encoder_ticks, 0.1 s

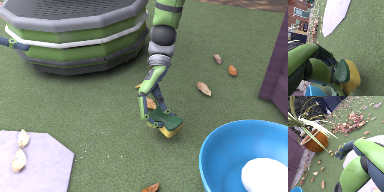R joints 17 73 -2 110 -23 -69 58, 656 -154 306, 53 74 -41, 79 -61 -8, 118, tips 15 -28 141, 23 110 144, 6 110 144. L joints 16 94 -6 79 -31 -42 -66, 664 211 66, 54 27 -80, -45 89 0, 42, tips 15 -7 146, 24 -65 145, 6 -64 145. Torso joints 88. Camera 1163 49 559, -77 16 -61, 22 97 -3
2238,2882,2021,3303,1788,1267,2704,118,15,-28,141,23,110,144,6,110,144,2232,3120,1977,2949,1695,1571,1302,42,15,-7,146,24,-65,145,6,-64,145,88

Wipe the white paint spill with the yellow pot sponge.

2238,2882,2021,3303,1788,1267,2704,118,15,-28,141,23,110,144,6,110,144,2226,3123,1978,2949,1705,1571,1298,27,15,-11,146,23,-60,144,6,-60,144,88
